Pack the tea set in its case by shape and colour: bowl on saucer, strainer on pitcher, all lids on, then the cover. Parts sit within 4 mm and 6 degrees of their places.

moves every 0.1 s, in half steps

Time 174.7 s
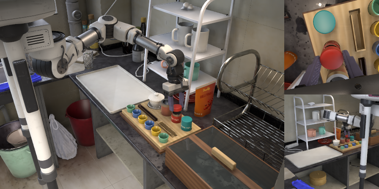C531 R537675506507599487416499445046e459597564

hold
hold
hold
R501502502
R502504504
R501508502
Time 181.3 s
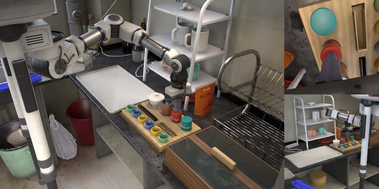C531 R537678506500600500417500445000e467594558

R501536502
R501542502
hold
hold
R501532502
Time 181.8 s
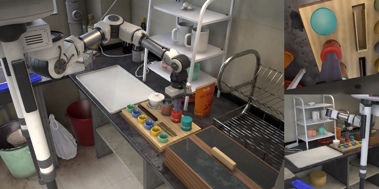C531 R537678506500600500417500444000e467595558

R500522500e500500500
R500508500
R500498500
R500496500
hold
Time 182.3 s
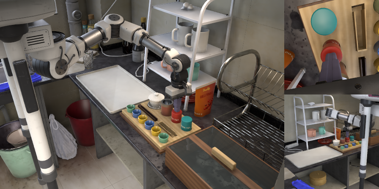C531 R537677506499600499417499444000e467594558

hold
hold
R500480500500500500530
R501458497
R506434484e502464490
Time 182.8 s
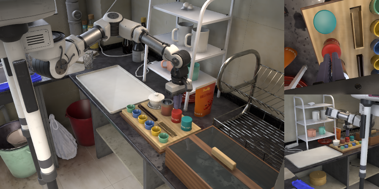C531 R537671505499600499417499444012e466592558

R512420470e511458481
R520422446500502500500e526460467
R527438427
R533458411
R536474405e559492438
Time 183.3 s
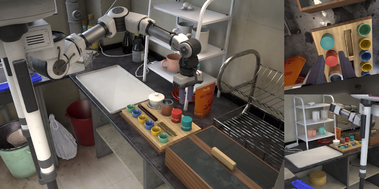C531 R544654487499600499417499445030e474584548

R536486400e560496431
R536494400e560504427
R538500399500502500500e556512424
R539500401e555510416
R537500402e548510415
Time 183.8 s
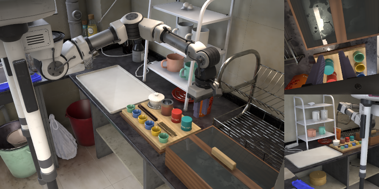C531 R554653461499600500416499445030e490585528

R536500400e542512413
R538502399e538516408
R538506399499502498500e536520400
R537512402e529524399
R537516407e523524396
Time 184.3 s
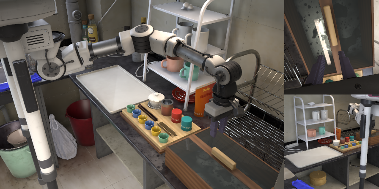C531 R564655434499600500416499446030e500589502

R530528423
R521538443
R513538472
R506532490
R502518499
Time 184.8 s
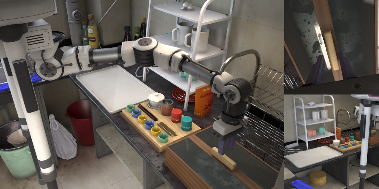C531 R568664424499600500416499446030e503597486

R500506500
hold
hold
R499514503
R497530504503502501500
R497540504
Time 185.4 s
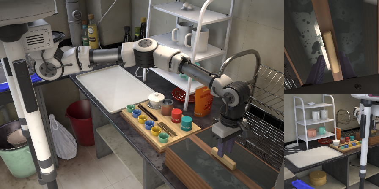C531 R567667424499600501415500447030e503599487

R500538500500500500500
R500528500e502508499
R500520500
R500510500
hold
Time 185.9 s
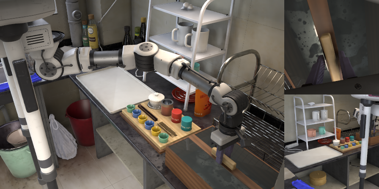C531 R567674424499600501415500447030e503601487

R500500500
hold
R500500500500500500470
hold
hold
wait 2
